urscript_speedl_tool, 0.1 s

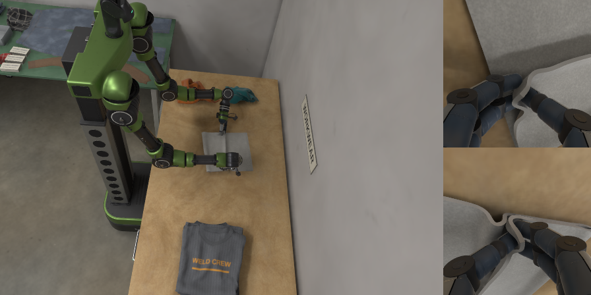R 186 1604 974, -31 92 24, -84 -14 -52, 0, tips 0 -6 146, 12 4 147, -12 5 147. L 168 1602 1217, 4 94 -34, -25 -32 -92, 0, tips 0 8 145, 12 -3 146, -12 -2 147. Base. Camera 2432, 8 82 57, 99 -10 0

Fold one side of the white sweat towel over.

speedl(in_tool([0.000, 0.000, 0.000, 0.00, 0.00, 0.00]), a=5) # right
rq_move(238) # right
set_thumb([0.000, -0.220, 0.050]) # right
set_index([0.000, 0.201, 0.030]) # right
set_middle([0.000, 0.171, 0.030]) # right
speedl(in_tool([0.000, 0.000, 0.000, 0.00, 0.00, 0.00]), a=5) # left
rq_move(238) # left
set_thumb([0.000, 0.210, 0.050]) # left
set_index([0.000, -0.200, 0.030]) # left
set_middle([0.000, -0.140, 0.030]) # left
set_base([0.000, 0.000, 0.00])
